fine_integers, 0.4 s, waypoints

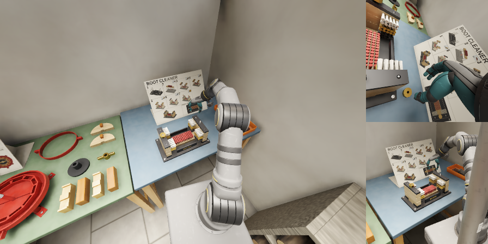R 571 -74 129, -1 -1 -100, 59 81 -1, 45, tips 13 10 105, 20 68 105, 5 68 105. Base. Camera 17 140 658, 66 -16 -74, -23 -97 0
57110,-7407,12924,-9744,-29821,194,4503,1265,1049,10458,1991,6809,10543,528,6816,10543,0,0,0

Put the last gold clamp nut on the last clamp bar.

58621,-7561,5420,-5501,-30897,69,4491,1269,1022,10458,1993,6828,10544,525,6745,10544,20,11,0
